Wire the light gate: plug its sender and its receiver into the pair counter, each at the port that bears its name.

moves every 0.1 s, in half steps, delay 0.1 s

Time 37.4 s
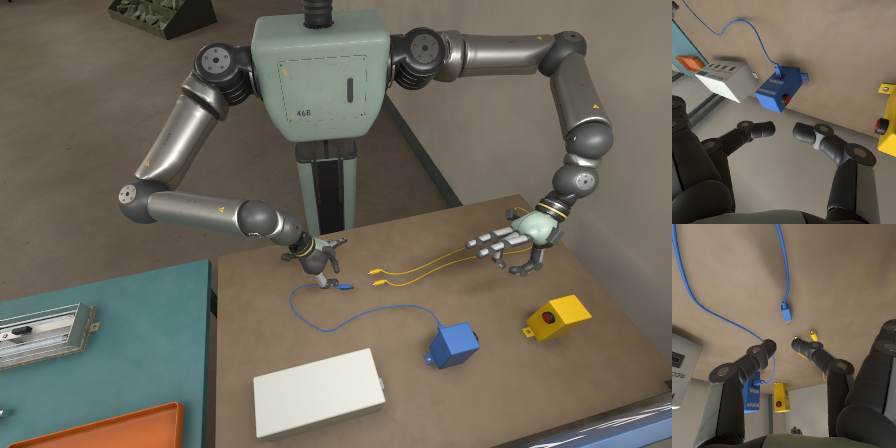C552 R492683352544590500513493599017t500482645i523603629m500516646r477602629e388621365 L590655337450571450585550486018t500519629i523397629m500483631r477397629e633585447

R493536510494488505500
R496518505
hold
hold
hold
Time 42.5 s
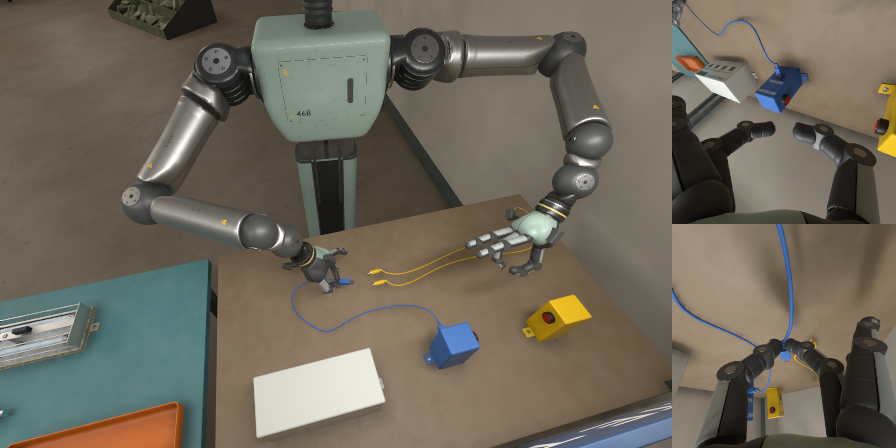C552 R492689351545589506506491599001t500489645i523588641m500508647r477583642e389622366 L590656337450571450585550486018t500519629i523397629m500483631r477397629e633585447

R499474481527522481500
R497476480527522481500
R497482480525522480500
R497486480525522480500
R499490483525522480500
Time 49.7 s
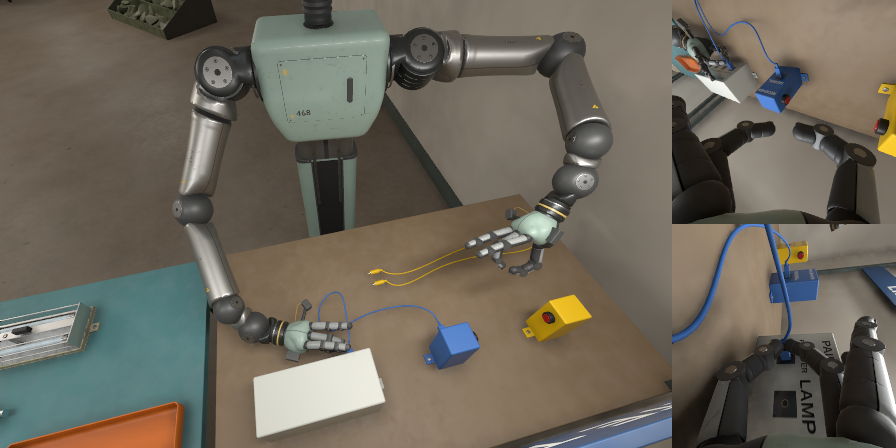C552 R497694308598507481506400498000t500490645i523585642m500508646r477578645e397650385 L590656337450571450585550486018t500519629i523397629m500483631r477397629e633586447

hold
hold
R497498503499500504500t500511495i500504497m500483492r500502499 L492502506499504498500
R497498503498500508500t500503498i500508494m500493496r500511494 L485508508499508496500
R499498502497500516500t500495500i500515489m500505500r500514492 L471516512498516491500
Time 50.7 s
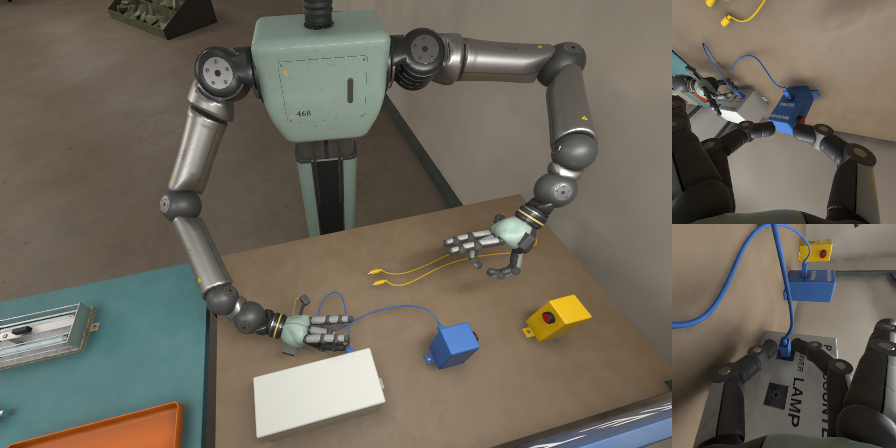C552 R494693309594526479527404503017t500482645i523599632m500517647r477600631e388647387 L579664341448576461584540465018t500519629i523397629m500483631r477397629e632590442

R453448545493500525500i500503497 L447526524498534485500
R442444541491498524500 L454524522498532485500e494516463
R424450525489498522500 L454524522496532484500e492518456
R408458508490498520500 L449522523497534482500
R402464500490498518500 L447524524499534483500
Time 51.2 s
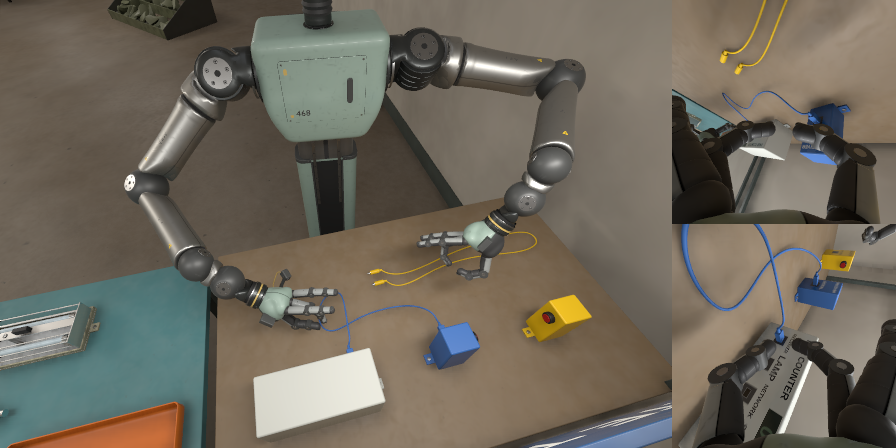C552 R479680319585546476550414510017t500482645i523602629m500517646r477601630e369634394 L565672347450583475574527438018t500519629i523397629m500483631r477397629e631596432

R398464499489498517500 L447526524498534485500
R400464499489498516500 L447526524498534485500
R401466502489498516500 L449524524498532485500
R400464499489500517500 L451526523499534483500
R401466502490500518500 L454528520498532485500
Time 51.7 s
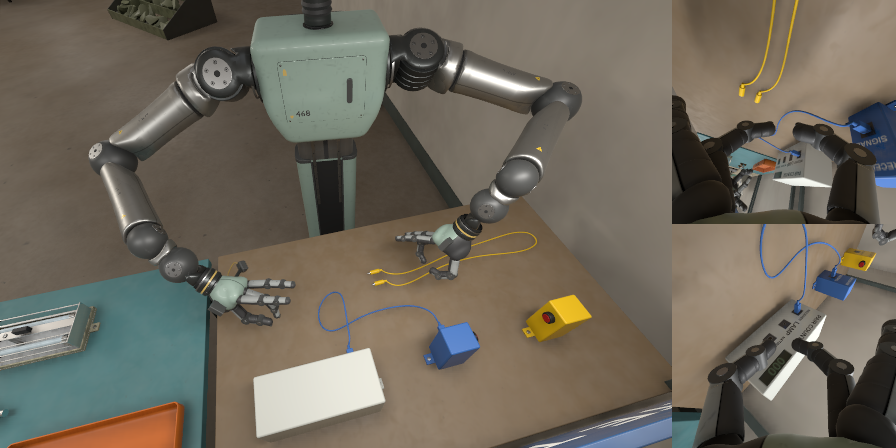C552 R451671318577557471563425519017t500482645i523602629m500517646r477601630e354617401 L551679354457590489554516418018t500519629i523397629m500483631r477397629e627603420

R400466499489500517500 L449536518498526487500
R402466500489498517500 L446546519499520489500
R402464500489498517500 L445552517498516491500
R402464500490500518500 L450554512500514494500
R410470502491500516500 L464542510499510496500
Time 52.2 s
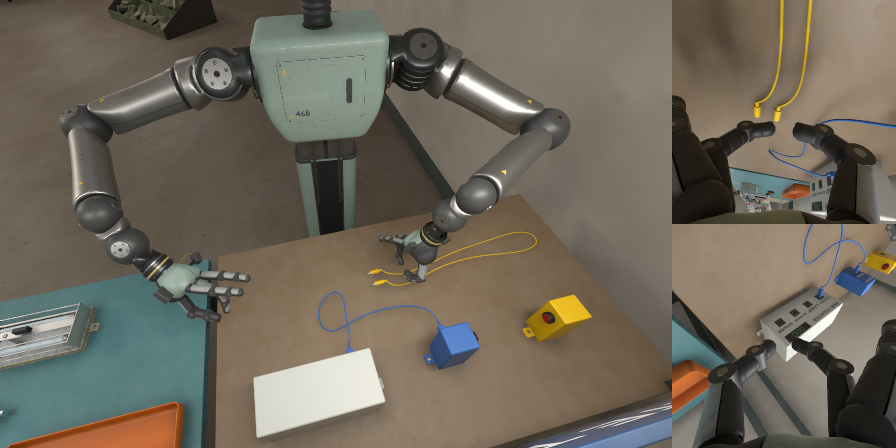C552 R424662318567566465575439527017t500482645i523602629m500517646r477601630e345599411 L537691359466594496535509407018t500519629i523397629m500483631r477397629e619613407

R420472501492500514500 L477528508499506498500
R445478502493500510500 L490512505
R468486503496500507500 L499502504500502500500
R487494502
hold
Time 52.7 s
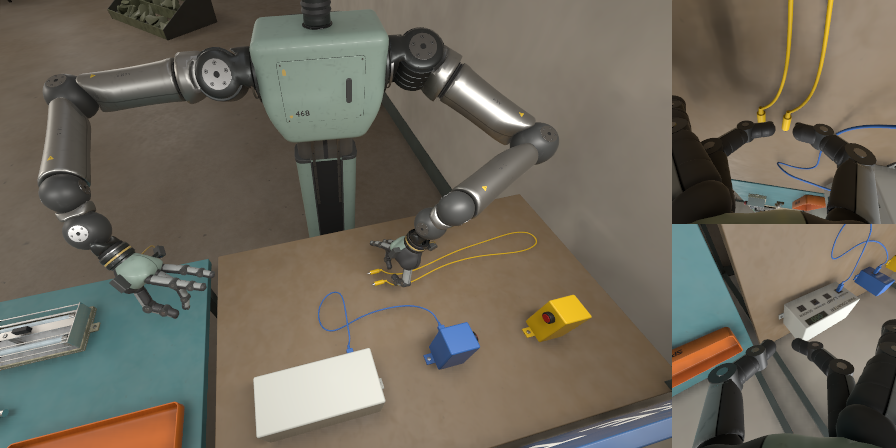C552 R406656318559571461581450530017t500481645i523602629m500517646r477601630e343586418 L532698360468595498530508405018t500519629i523397629m500483631r477397629e614617402

hold
hold
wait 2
R503498503 L502500501
R505498504 L504500501
hold
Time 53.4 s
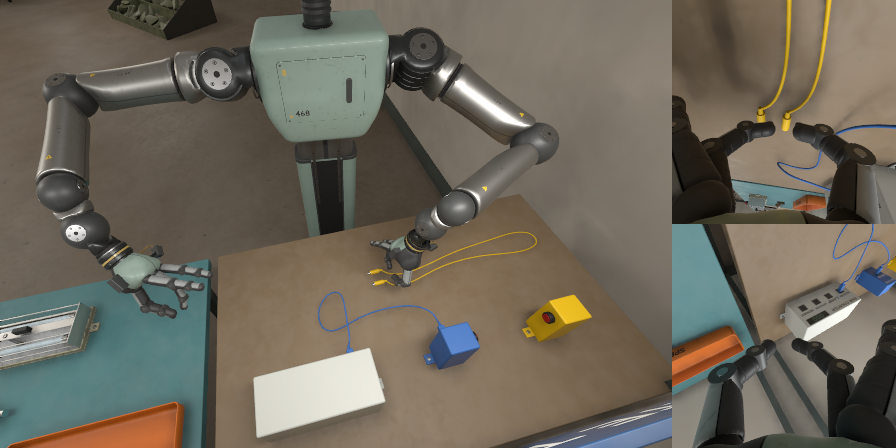C552 R405656318558571461581450530017t500481645i523602629m500517646r477601630e343586418 L532698360468595498530508405018t500519629i523397629m500483631r477397629e614617402

hold
hold
L496510499
L488524497500502500500
L485532495500504500500
L487536494500504500500
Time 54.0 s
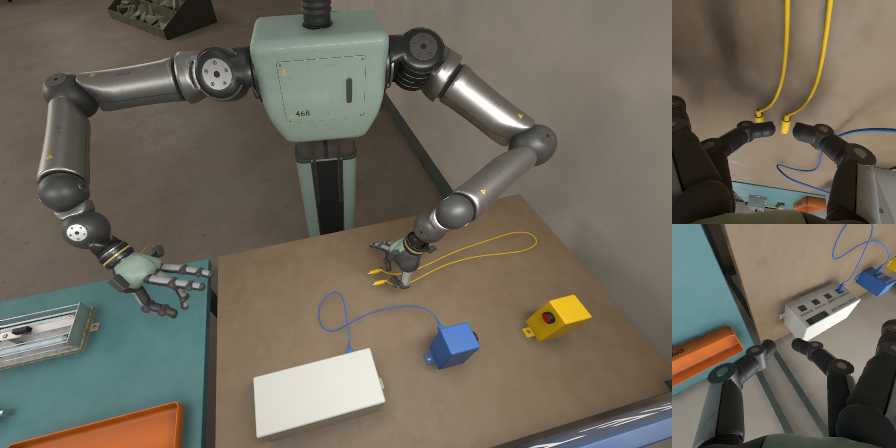C552 R406656318558571461581450530017t500481645i523602629m500517646r477601630e343586418 L531700360468595498529508405018t500519629i523397629m500483631r477397629e613619402

L490532497
L496524501
L499512502
L501504502
Lt500501501
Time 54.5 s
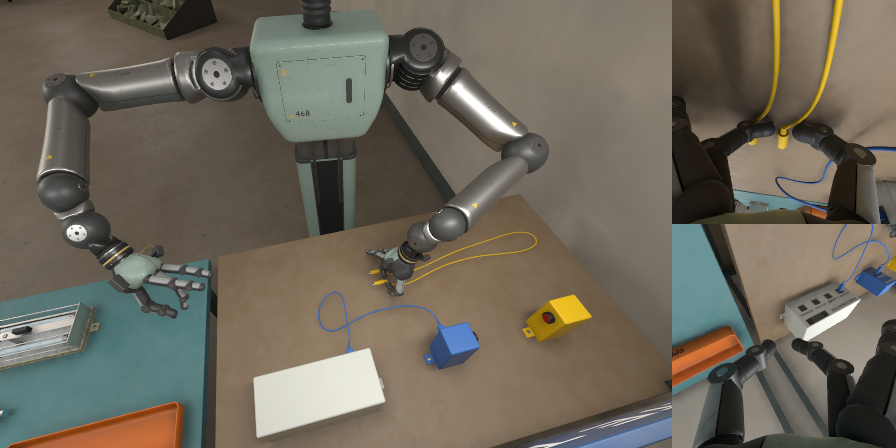C552 R406656318558571461581450530017t500481645i523602629m500517646r477601630e343586418 L528707358468595499528508404017t500518628i523397629m500483631r477397629e610623400

hold
Lt500501502
Lt500500502m500501500
L499502504t500496501m500505500
L497502503
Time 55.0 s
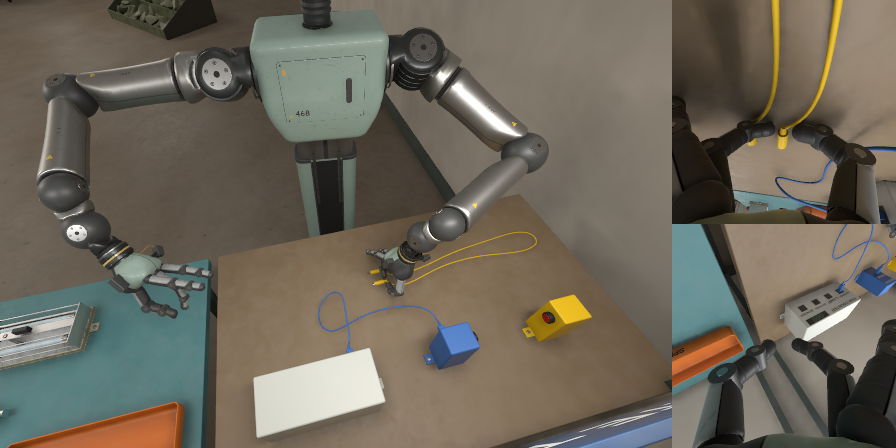C552 R406656318558571461581450530017t500481645i523602629m500517646r477601630e343586418 L528707358468595499528508404017t500518628i523397629m500483631r477397629e610623400

L497502503m500505500
L499502502t500497501m500505500
Lm500505500
Lt500498501m500500499
Lt500502501m500501500
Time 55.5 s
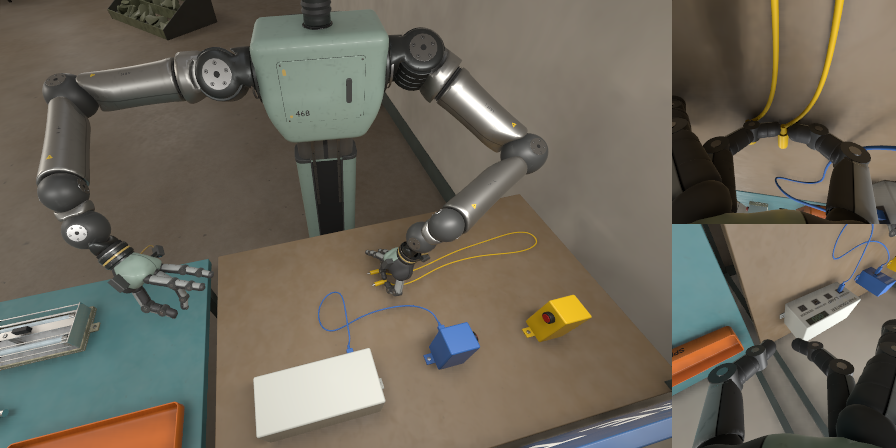C552 R406656318558571461581450530017t500481645i523602629m500517646r477601630e343586418 L528707358468595499528508404006t500513628i523397629m500490631r477397629e610623400

Lt500498499i500502502m500506497r500502502
Lt500495497i500505504m500512493r500505504
Lt500492496i500506505m500515491r500506505
Li500506505m500514492r500506505
Lt500492496i500506505r500506505
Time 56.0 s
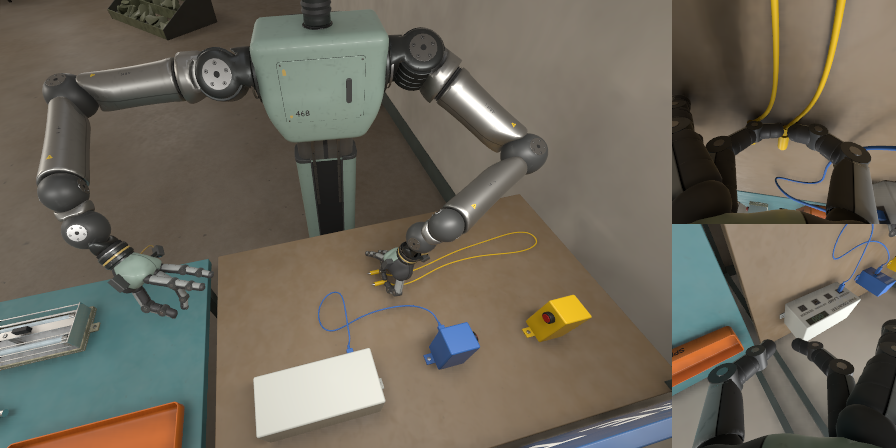C552 R406656318558571461581450530017t500481645i523602629m500517646r477601630e343586418 L528707358468595499528508404002t500513627i523401632m500493629r477401632e610623400

L501494504i500506505r500507505
L501484504t500491496i500506505m500512493r500507505
L502468501t500492496i500507505m500511494r500507504
L506456502t500495498i500507504m500507497r500507504e509474492
L505458504t500496498i500504503m500506498r500507504
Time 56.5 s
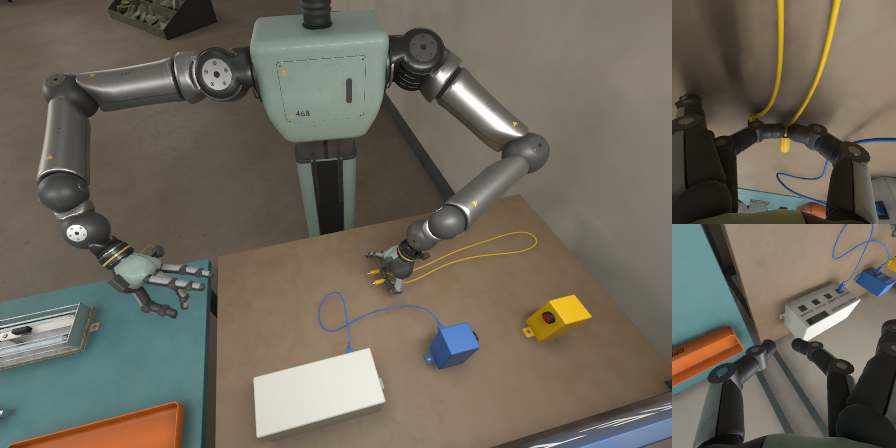C552 R406656318558571461581450530017t500481645i523602629m500517646r477601630e343586418 L527705358468595499528508404001t500512628i523407637m500494629r477410639e610622400

L503468503i500505503r500507504
L504482501i500505503r500507503
Li500501501r500505502
L501498502i500501500
hold
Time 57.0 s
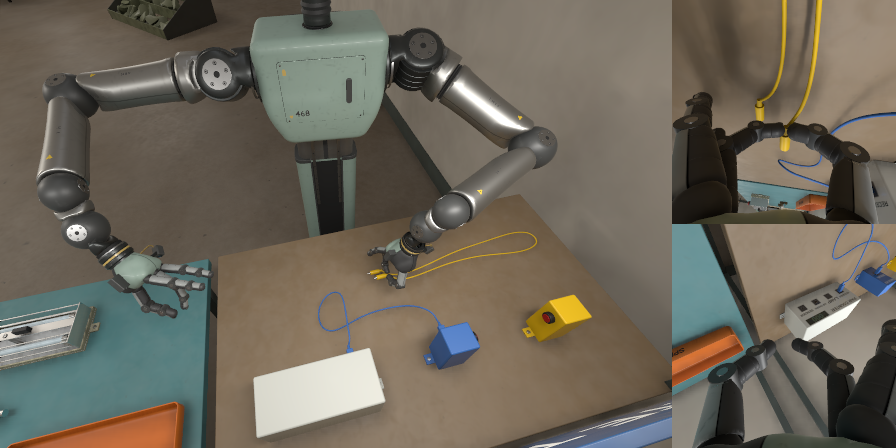C552 R406656318558571461581450530017t500481645i523602629m500517646r477601630e343586418 L528697358468595499528508404002t500513629i523415642m500493630r477421644e612618399

L499498502i500500499
L494496498500498500500i500503501
L485490494501492502500i500505502
L472482483503484505500
L458472473505476506500i500504502
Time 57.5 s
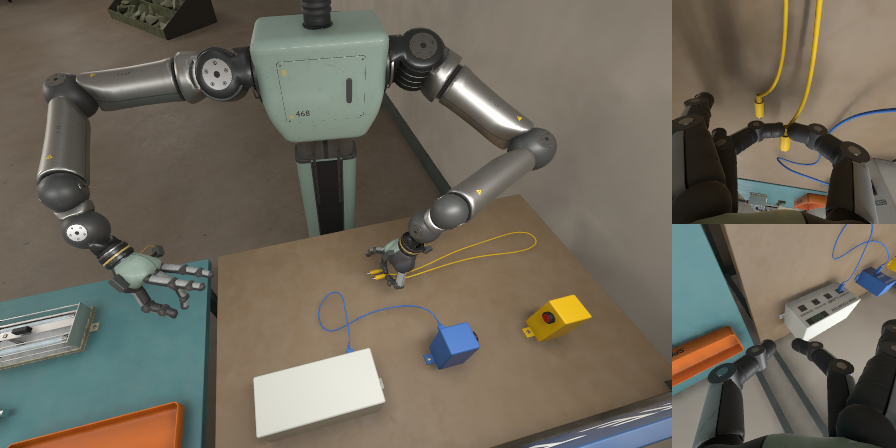C552 R406656318558571461581450530017t500481645i523602629m500517646r477601630e343586418 L527696358468595499530509405002t500513629i523418643m500493630r477422645e611618398

L446466465506470508500
L438464463506466508500
L434468464508464509500t500494497m500508496e462490453
L432472461507464511500m500509495e460486453
L436480462505464510500t500492496m500511494
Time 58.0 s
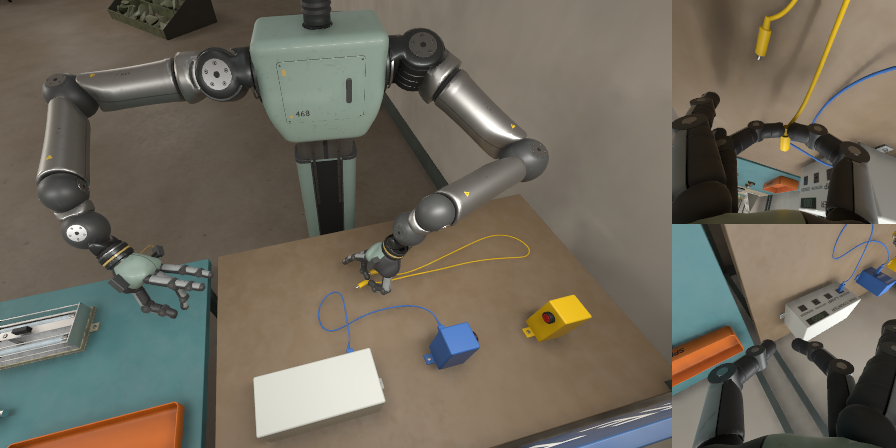C552 R406656318558571461581450530017t500481645i523602629m500517646r477601630e343586418 L511688349462592495554518418001t500513629i523422645m500494630r477422645e602618388

L441488468505466510500t500491495m500512493
L444492471507466511500m500513492
L443496473508464509500t500493496i500501500m500510494r500501501
L443502473508464509500t500494497m500508496
L442504470505466510500t500493496m500510495
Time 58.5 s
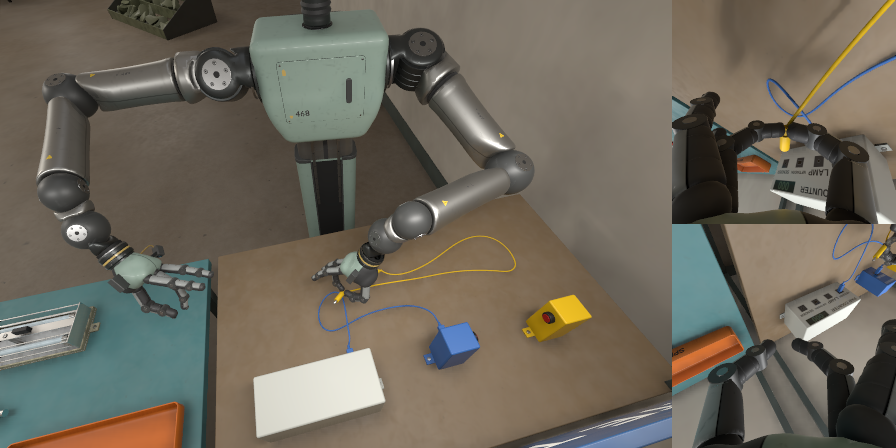C552 R406656318558571461581450530017t500481645i523602629m500517646r477601630e343586418 L494685339457590488576529442000t500512629i523422645m500494630r477422645e591620380

L440504470505466510500t500495497m500507496
L440504472506464508500
L442504472506466508500t500494496m500508495
L438504471505466510500t500494497m500508496
L442506470507464511500t500495497m500507496
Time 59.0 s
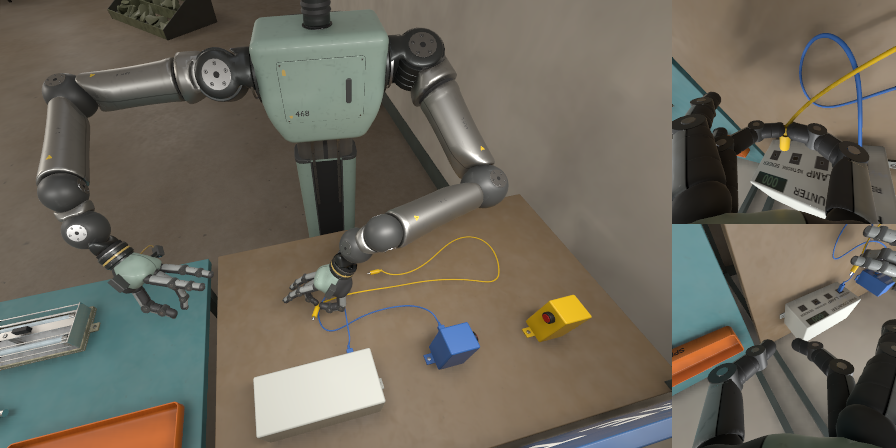C552 R406656318558571461581450530017t500481645i523602629m500517646r477601630e343586418 L478687330455587480588539471001t500512629i523423645m500494630r477423646e578626375

L446506471507466511500t500494496i500499500m500508495
L447510468506468508500t500495497m500507496
L444514463504470507500
L445522459504474507500t500494497m500508496
L450526456505476506500t500493496m500509495
